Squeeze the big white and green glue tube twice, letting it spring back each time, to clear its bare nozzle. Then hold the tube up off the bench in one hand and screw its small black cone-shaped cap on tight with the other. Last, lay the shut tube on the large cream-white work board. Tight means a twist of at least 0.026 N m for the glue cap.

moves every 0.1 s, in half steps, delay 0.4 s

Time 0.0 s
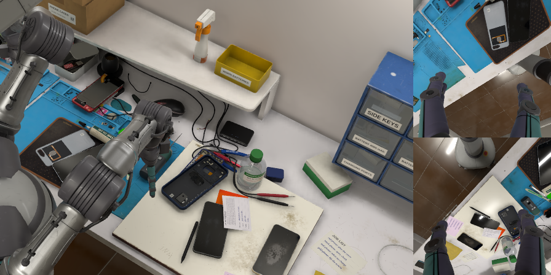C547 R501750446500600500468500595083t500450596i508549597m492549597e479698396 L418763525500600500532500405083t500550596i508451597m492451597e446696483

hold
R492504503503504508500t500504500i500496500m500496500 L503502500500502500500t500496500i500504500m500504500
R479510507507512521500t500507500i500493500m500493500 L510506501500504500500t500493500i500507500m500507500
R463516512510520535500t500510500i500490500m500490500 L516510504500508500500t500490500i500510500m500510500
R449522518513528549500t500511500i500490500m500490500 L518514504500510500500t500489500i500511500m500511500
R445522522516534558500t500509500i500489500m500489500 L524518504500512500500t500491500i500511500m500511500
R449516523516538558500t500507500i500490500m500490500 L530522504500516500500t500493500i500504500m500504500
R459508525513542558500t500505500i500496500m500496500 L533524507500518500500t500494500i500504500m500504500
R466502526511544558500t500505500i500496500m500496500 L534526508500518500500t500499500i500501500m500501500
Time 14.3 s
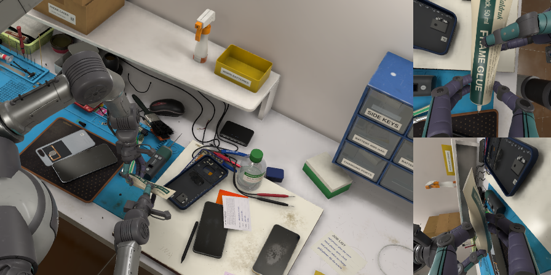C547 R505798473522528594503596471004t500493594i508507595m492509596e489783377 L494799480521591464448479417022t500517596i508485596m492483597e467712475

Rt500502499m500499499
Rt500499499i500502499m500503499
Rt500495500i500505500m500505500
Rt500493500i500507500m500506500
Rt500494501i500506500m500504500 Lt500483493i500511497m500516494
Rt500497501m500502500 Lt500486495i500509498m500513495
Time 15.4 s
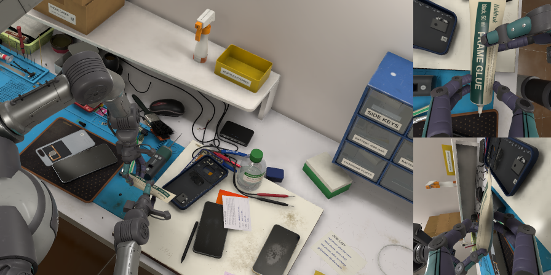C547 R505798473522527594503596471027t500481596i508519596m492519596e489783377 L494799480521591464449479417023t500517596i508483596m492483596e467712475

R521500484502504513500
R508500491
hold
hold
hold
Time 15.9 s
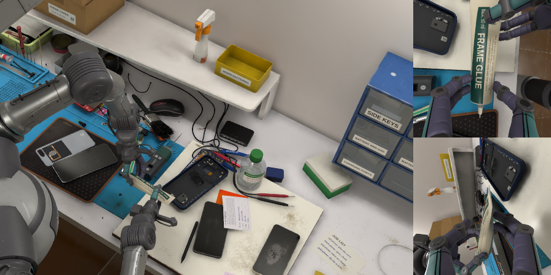C547 R510798468522529593492596472026t500481596i508518597m492519596e492781374 L494799480521591464449479417023t500517596i508483596m492483596e467712475

R500508500503500511500t500503500i500496500m500497501
R500516500505500521500t500505500i500495500m500496501
R500512500504500516500i500495500m500496500
Rt500505500i500495500m500494500
Rt500505500i500495500m500494500
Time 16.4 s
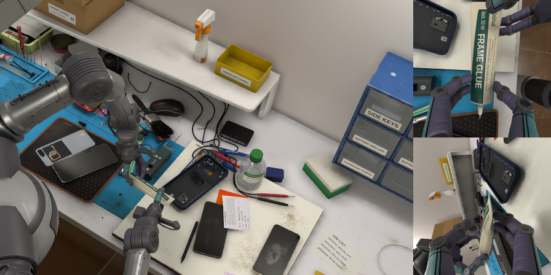C547 R511799468521529593487595473025t500482596i508518597m492519596e492781373 L494799480521591464449479417023t500517596i508484596m492483596e467712475

Rt500505500i500495500
Rt500505500i500494500m500494500
Rt500505500i500494500
Rt500500499i500494500m500499500
Rt500512494i500491495m500489495
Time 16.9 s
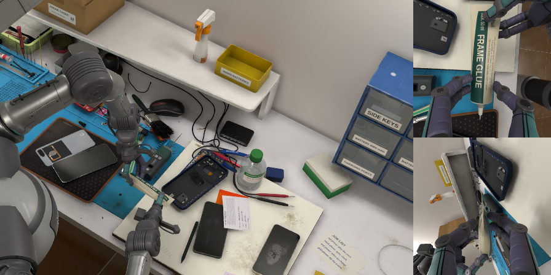C547 R511801468519529594481595475011t500489596i508510597m492512597e492781373 L494799480521591464449479417023t500517596i508484596m492483596e467712475

Rt500523484i500482489m500480489
Rt500530476i500477484m500475484
Rm500476485
Rt500528478
Lt500488496i500506499m500511497
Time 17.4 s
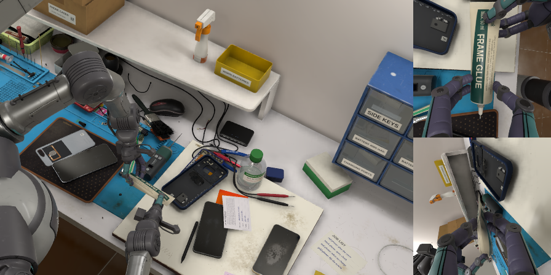C547 R511801468519529594481595475006t500491596i508507597m492509597e492781373 L494799480521591464449479417023t500517596i508484596m492483596e467712475

Lt500498501i500497502m500501501
Lt500516504i500484504m500487504
Lt500527502i500471501m500473502
Lt500530499i500474499m500471499
Lt500521496i500483497
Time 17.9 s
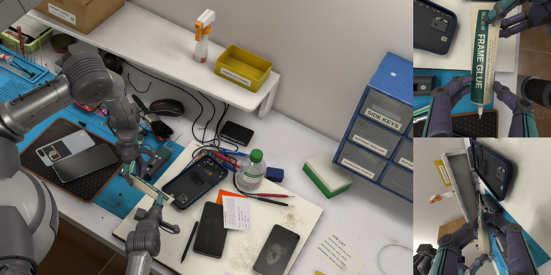C547 R511801468519529594481595475004t500492595i508506596m492509596e492781373 L494799480521591464449479417024t500517596i508483597m492482597e467712475

Lt500510497i500490497
Lt500504498
hold
L497490503t500497500i500504500m500502500
L493472510t500494500i500508500m500506500
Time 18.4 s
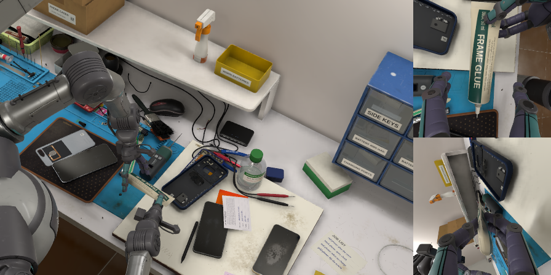C547 R511801468519529594481595475004t500492595i508506596m492509597e492781373 L494799480521591464449479417083t500548597i508454598m492453598e467712475

L483460526500500497500t500491497i500511496m500509497
L471456544500498494500t500489494i500511492m500510494
L461470560501498487500t500490492i500511490m500510491e464478537
L451500570501496482500t500491491i500510491m500510490e458498563
L447520577501496479500t500491492i500510494m500510492
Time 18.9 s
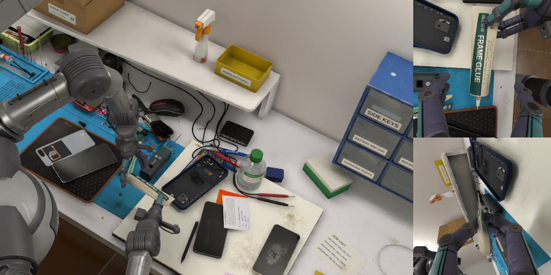C547 R511801468519529594481595475004t500492595i508506596m492509597e492781374 L492794483522591464448479417074t500544596i508459597m492458597e464708475

L446528578503496477500t500490495i500506497m500510495
L446528576503496477500t500492498i500503499m500504498
L446528576503496477500i500503500m500504500
L447528577503496477500t500495500i500501500m500501500
L447528577503496477500t500493498i500504499m500504499e444550552
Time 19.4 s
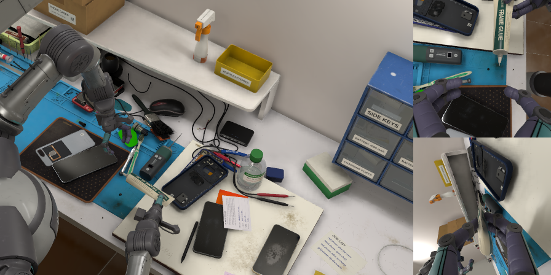C547 R511801468519529594481595475004t500492595i508506596m492509597e492781373 L480794503538586466449489415042t500528585i508475585m492474585e451708493

L449528576503496477500t500499500i500501500m500502500e447556543
L449528576503496477500t500499499i500504499m500504499e444564537
L447526574503496477500t500503501i500499500m500500501e444570532
L450526571503496477500i500499500m500499500e448578525
L457524564503496480500
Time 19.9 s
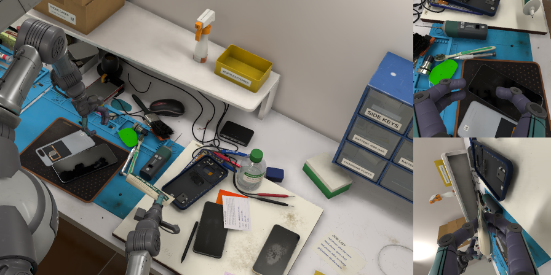C547 R511801468519529594481595475004t500492595i508506596m492509597e492781373 L465801524557576469451502413030t500519583i508479585m492478584e434721509

L465518550501498484500
L478510531501498490500
L490502513
hold
L500500500
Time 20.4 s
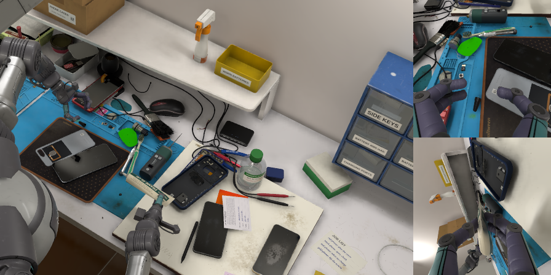C547 R511801468519529594481595475004t500492595i508506596m492509597e492781373 L453808542572564472455512412033t500522584i508478585m492478585e421741515

hold
hold
L507518498t500496500i500503500m500503500
L514536497501502501500t500498499i500501500m500501500
L514546497t500496498i500503499m500503499
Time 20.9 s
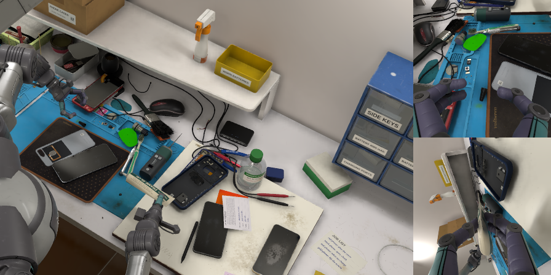C547 R511801468519529594481595475004t500492595i508506596m492509597e492781373 L452809544573563473456514411033t500522584i508478585m492478585e420744515

L510548496t500498500i500502500m500502500
L506538497t500501500i500501500m500501500
L501524499t500499500i500503500m500503500
Rt500527479 L499512499t500500501i500502500m500502500
Lt500499500i500501500
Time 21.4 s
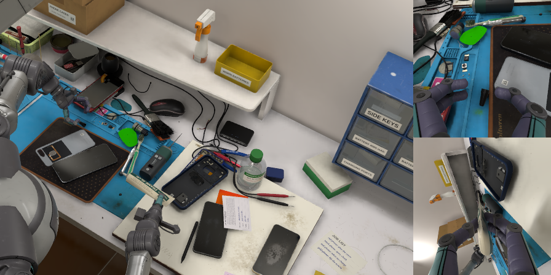C547 R511801468519529594481595475004t500492595i508506596m492509597e492781373 L455818543573563473455514412027t500519583i508480584m492480584e424754513

Lt500497499i500503499m500503499
Lt500501500i500500501m500500501
Lt500498500i500502500m500502500
L500500500501500499500t500499501i500502501m500502501
L499502501t500496500i500505500m500505500
Lt500496500i500505500m500505500
L499502499t500496500i500505500m500505500
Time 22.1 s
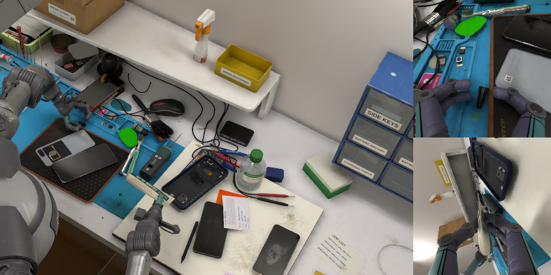C547 R511801468519529594481595475004t500492595i508506596m492509597e492781373 L455821543573563473455514412023t500518583i508483584m492483584e424759512

Lt500497500i500505500m500505500
L500502500t500497500i500505500m500505500
Lt500497500i500505500m500505500
Lt500496500i500505500m500505500
Lt500501500i500505500m500501500
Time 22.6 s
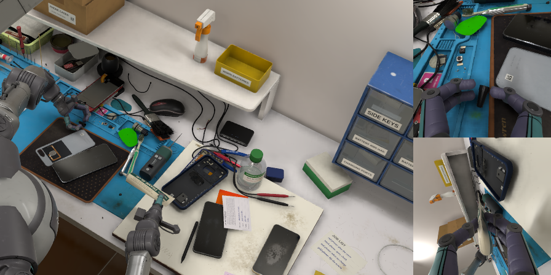C547 R511801468519529594481595475004t500492595i508506596m492509597e492781373 L454822543573563473455515412014t500514584i508488585m492488585e424760511

Li500505500
Lt500498499i500501499m500502499
Lt500495497i500502497m500503498
hold
Rt500527480i500477484 L500498500t500495498i500503498m500504498
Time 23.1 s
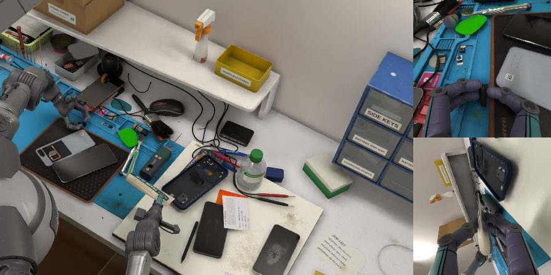C547 R511801468519529594481595475004t500492595i508506596m492509597e492781373 L454822543573563473455515412007t500511584i508494585m492493585e424761511

L500476500
R501500499 L503456497t500497499
R508500497504502501500 L514456480499502504500i500500501
R518500496509504503500 L524464464497504509500e510422510
R523500497511504503500e499502501 L526466461496504510500t500498499e524432501
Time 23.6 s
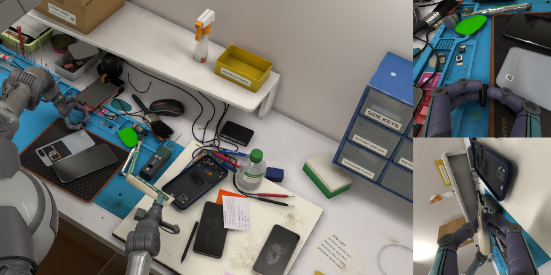C547 R511801468519529594481595475004t500492595i508506596m492509597e492781373 L455821543573563473455514412005t500510584i508496583m492492585e424757512

R535500495516506504500 L535466453496506513500e527432495
R558500492524510507500 L550464434495508517500
R564500489528512508500 L558460420493508521500
R554500491524510507500 L560460416495508523500
R534500494516506504500 L558462414493508521500
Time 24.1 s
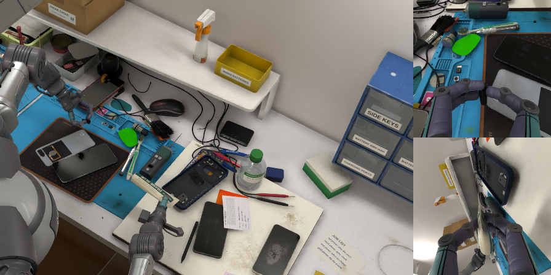C547 R514801467521524595479596480004t500492595i508506596m492509597e492781373 L459812537569566470452510413004t500510584i508497584m492492585e426741514

R513498498 L557464416492508523500
L558464417492508523500
R500500500 L560464416493508521500e570458434
L560464416493508521500
L560464419493508521500
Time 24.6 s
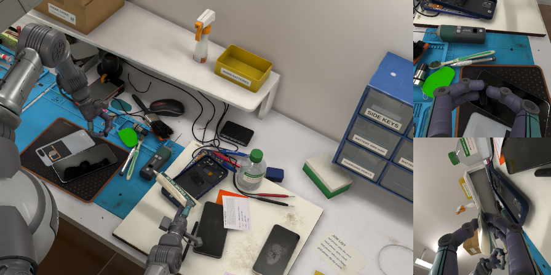C547 R528801465528505596473596503004t500492595i508506596m492509597e493779378 L475801514550577461445494417004t500510584i508497584m492492585e442718505

L554474430495508517500
L546492450497504509500
L532502470
L514502489
hold
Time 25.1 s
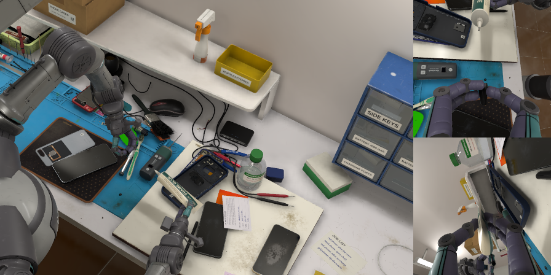C547 R528801465528505596473596503004t500492595i508506596m492509597e493779378 L491791491530583453442477422004t500510584i508497584m492492585e459710486

hold
hold
hold
hold
L499498501
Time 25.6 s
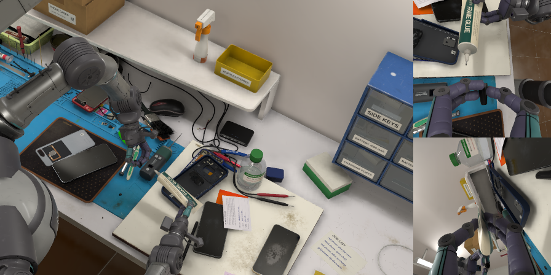C547 R528801465528505596473596503004t500492595i508506596m492509597e493779378 L497791486528583452442475423004t500510584i508497584m492492585e461710483

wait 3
L513504504496504496500
L527510507490506490500
L533512504489506489500
L534512500491506492500
L525508494497504494500t500499500m500505497
L518504490
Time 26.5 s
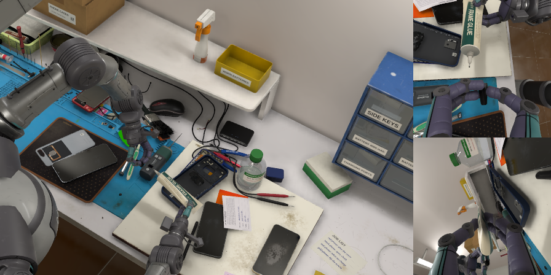C547 R528801465528505596473596503004t500492595i508506596m492509597e493779378 L500792487530580448439475425004t500510584i508497584m492492585e462714486

L513504490
L510502490
L507500493
L504500496t500497499i500501500
hold
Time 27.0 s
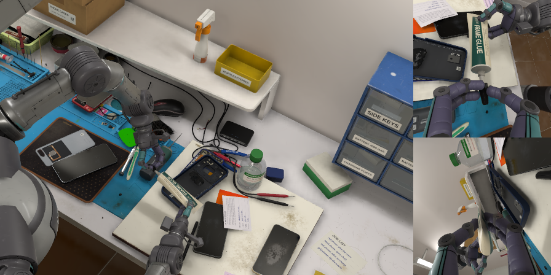C547 R528801465528505596473596503004t500492595i508506596m492509597e493779378 L506794485532577445436475428005t500511585i508497584m492493585e464719486

L503500500
L503500500
L501502499
L501502496t500496498
L501500496
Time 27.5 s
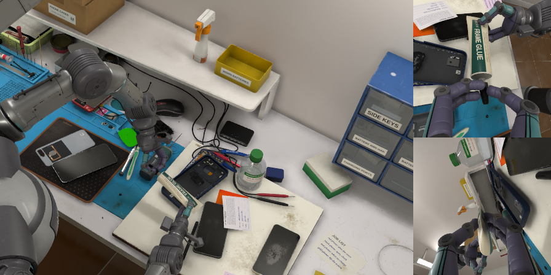C547 R528801465528505596473596503004t500492595i508506596m492509597e493779378 L508795484532577445436475428004t500511585i508498584m492494585e465719486

L501498496
L503500497
hold
hold
Lt500495496i500501499m500504499
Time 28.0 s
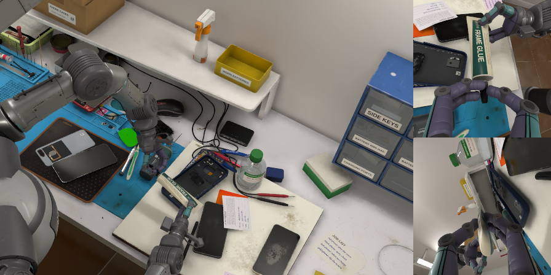C547 R529801465528505596473596503004t500492595i508506596m492509597e493779378 L508795483532577445436475428004t500511585i508498584m492494584e465719485

hold
Lt500496497m500503499
Lt500499500i500500501m500501500
Lt500501501i500499501m500500499
Li500498501
L500500500t500502500i500498500m500499500
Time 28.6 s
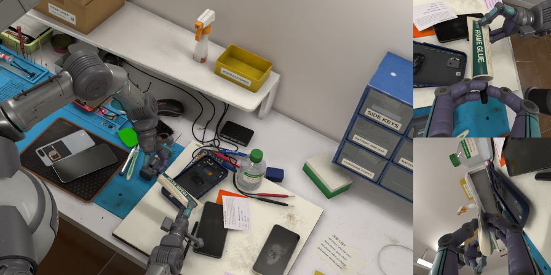C547 R529801465528505596473596503004t500492595i508506596m492509597e493779378 L508795483532577445436475428003t500510585i508498583m492493584e465720485

Li500498500m500498500
Lt500504500i500496500m500496501
Lt500506499i500491500m500493500
Lt500505499i500489500
Lt500502499m500495500
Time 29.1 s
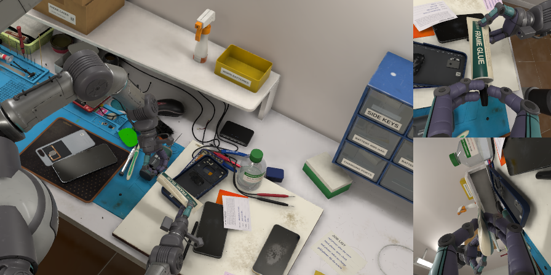C547 R528801465528505596473596503004t500492595i508506596m492509597e493779378 L509795483532577445436475428006t500512585i508497584m492493584e466720485

hold
hold
Lt500499500i500499501
hold
L497498500499500499500
